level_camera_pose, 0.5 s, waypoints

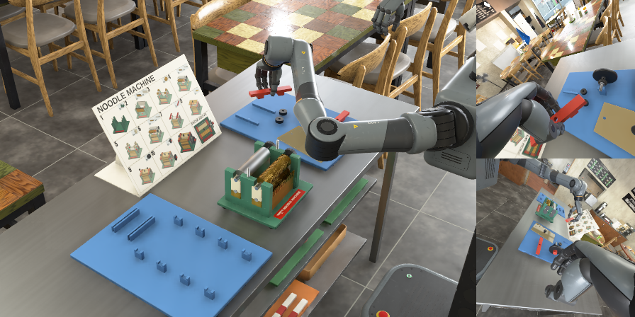R 534 893 2003, 1 100 1, -82 1 -57, 31, tips 17 23 123, 26 70 125, 6 70 125, -15 70 121. L 105 964 1699, 0 100 -1, 24 -1 -97, 17, tips 17 -31 123, 25 -65 124, 6 -65 124, -14 -63 121. Base. Camera 1172, 0 59 81, 100 0 0
R633723751501600501418501443031t500500500i500500500m500500500r500500500 L526741675500600499524499403017t500500500i500500500m500500500r500500500 B500500500

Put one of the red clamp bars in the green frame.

R634723751 L528729635499600499467498406003t501487496i499508498m500503499r500502499
